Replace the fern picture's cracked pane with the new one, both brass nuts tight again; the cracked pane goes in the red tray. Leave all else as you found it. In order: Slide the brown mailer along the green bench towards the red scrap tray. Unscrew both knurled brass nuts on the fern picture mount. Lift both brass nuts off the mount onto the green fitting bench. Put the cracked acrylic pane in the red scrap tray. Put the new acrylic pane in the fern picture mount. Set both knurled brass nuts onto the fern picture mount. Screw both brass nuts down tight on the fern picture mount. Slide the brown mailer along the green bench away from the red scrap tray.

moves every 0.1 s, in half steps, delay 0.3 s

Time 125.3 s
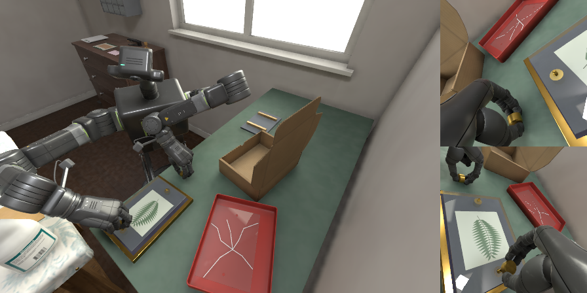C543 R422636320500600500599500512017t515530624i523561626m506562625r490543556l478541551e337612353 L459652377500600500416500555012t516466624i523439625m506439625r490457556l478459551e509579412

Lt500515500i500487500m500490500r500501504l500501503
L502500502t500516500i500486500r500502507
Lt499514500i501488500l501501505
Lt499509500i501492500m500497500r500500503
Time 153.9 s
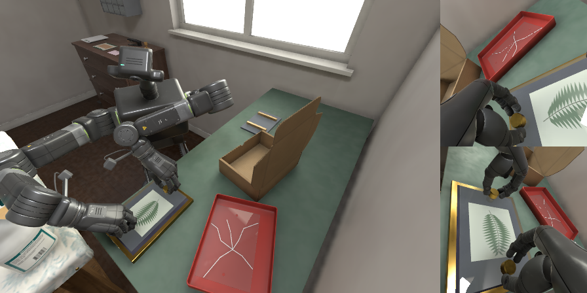C543 R422643319500600500597500525024t515527625i524566625m506566625r490541566l479539559e338612353 L449643354500600500410500543024t515473625i523434626m506433625r490460566l479461559e494582404

R501498504500604500500t502515497i498495498m500495497r500500497l500501498 L501498504500604500500t501485497i499504499m500502499r500500498l500499498e589520531
R501498504500604500500t502519495i498493498m500493496l501500497 L500498502500604502500t501480494i499508497m500505497r500500497l501500497
R500496502498604498500i499493498m500492496r500500497l501501497 L500498502500604502500r500500497l501500497
R502496502498606500500i499492497r500500497l501501498e520460500 L502498502498606502500i499509497m499507497r500500497l501500497e587554532
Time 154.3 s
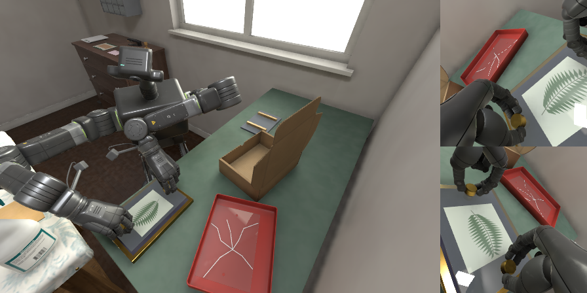C543 R422643320499600500599501485019t514528624i524562625m506562626r490541566l479539559e332610356 L449643354500600500434500575019t516472624i524438625m506438625r490460566l479461559e503582407

R502496502498606500500l501500498 L502496502498606502500t501483495r500500497
R502496502500606500500r500500497l500500498 L500496502498604502500r500500497l500500498
R500496502500606500500e574454481 L500498500500604502500r500500497l500500498
R500496502498604500500i499493498r500501497l500500498 L500498500500602502500
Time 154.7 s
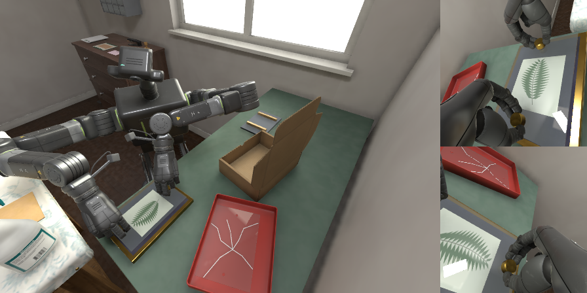C543 R422643320500600501566501425017t514531624i524562625m507563625r490541562l479540556e330604358 L449643355501600501498499600017t515469624i524438625m506438625r490460562l479461556e521589414

R500496502498604502500 L500496500498602500500r500499497l500499498e509592475
R500496502500606502500t503517495r500501498l500501498 L500496502498604500500
R502498502500610502500e606450497 L500498502500610502500
R501498504500614502500r499501498e616432513 L500498502502616502500
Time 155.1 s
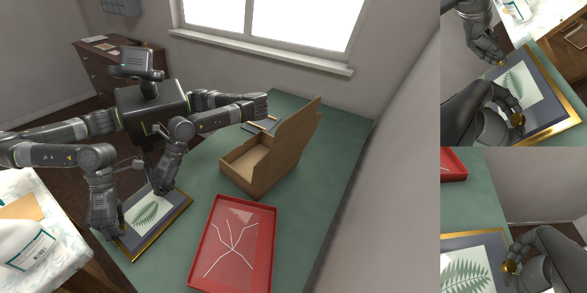C543 R422643320501600500502500400017t514531624i524562625m507563625r490541559l479540554e342596355 L449643354501600501563499578017t515469624i524438625m506438625r490460559l479461553e530602416

R501496504500616502500e615426527 L498498502500616500500t500483495i498510497r500499499l500499499
R500496502500588502500t504517495r500501499l500501499e589454521 L498496502500588500500
R500496502500544502500 L499496504500546500500
L499496504r499498499l500499500
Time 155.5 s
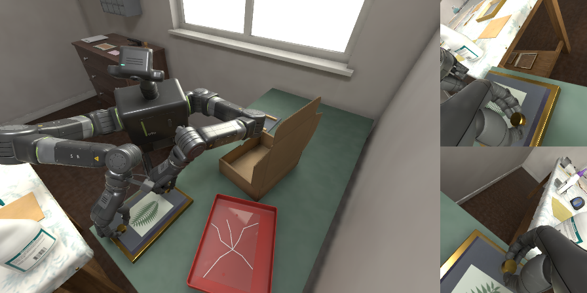C543 R422643320501600500443501418017t513531624i524562625m507563625r490542557l478541552e361587355 L449643354500600500596500527016t516469624i524438625m506438625r490459557l479460552e526616408

hold
hold
R500496502500492500500t502511497i499495499m499494498 L498498502500492500500t501489497i499506498m500504498
R500496502500478500500t500502500i500499500m500499500 L498498502500478500500t500497500i500501500m500501500r500501500
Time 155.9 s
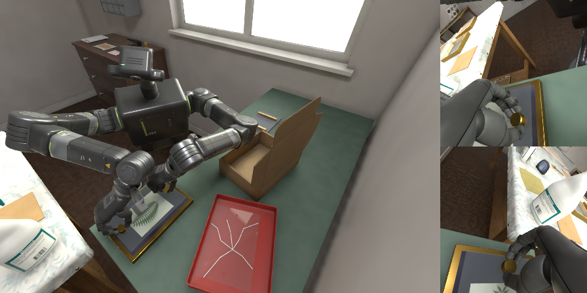C543 R422643320500600500411500454017t514531624i524562625m507563625r490543556l478542551e372581358 L449643354500600500598500478016t515469624i524438625m505438625r490458556l478459551e518618402

R498496502500442500500t500499500i500501500m500501500 L500498502500442500500t500501500i500499500m500499500
R498498502500408500500t500499500i500501500m501501500e428496508 L500498502500406500500i500498500m500499500
R498498502498388500500t500498500i500502500m500502500 L501498504500388500500t501501500i500498500m500498500
R501498504498386500500t499498500i500502500m500503500 L501496504500386500500t501502500i500498500m500498500
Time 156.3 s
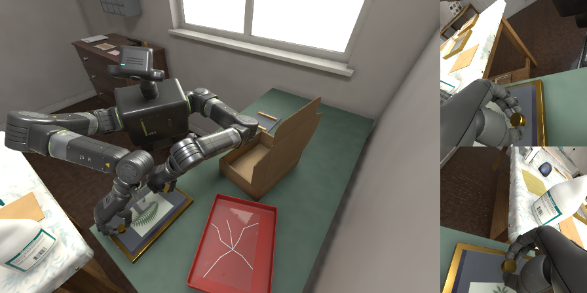C543 R422643320500600500414500448018t515530624i525563625m506563625r490543556l478542551e371580358 L449643354500600500599500484018t514470625i524438625m506437625r490457556l478458551e519618403

R500498502500390500500t499497500i500503500e397532507 L498496502500388500500t501504500i500497500m500496500
R500498502500392500500t500498500i500502500 L498498500498392500500t500503500
R498498502500394498500m500501500r500499501l500499501e407544513 L498498502498394500500m500499500r500500501l500501501
R498498502500392498500r500497503 L500498502500392500500r500500502l501502503
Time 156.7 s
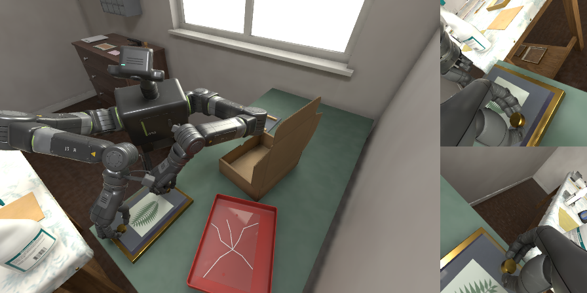C543 R422643320499600500465500406023t515528625i525565625m507566626r490543556l478542551e354581359 L450643354501600501587499549022t514472625i524435625m506435625r490458556l478458551e529612412

R498496500500392498500i499500500r500498506l501498505 L500496502500390500500t501500500i499499500r500501506l501502506
R498498500500396500500i499501500l501499503 L500498502500394500500m501500500r500501504l500500504
R500496500502400500500r500500503l500499503 L500498502498398500500l500500502e423448468
R502496502502402500500r500500502l500499504e488558484 L500498502500400500500r500500502l500500502
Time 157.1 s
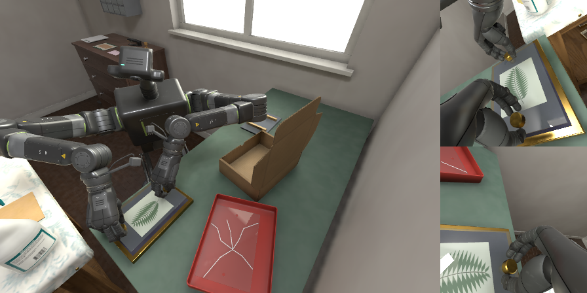C543 R422643320499600500527500404026t515526625i525567625m507567625r490542557l478541551e336589361 L449643354501600500542499591027t514475625i524433625m506432625r490458557l478459552e527599415

R502496500502400498500r500500502 L500496502500398498500
R500500500500396498500r500500502l501500503e528578461 L500498502502396500500r500500502
R500498500500390498500r500500502 L501498504502390500500r500500502l501500501e394460475
R501500504500402500500r500500502 L501498504502402500500r500500502l501500501
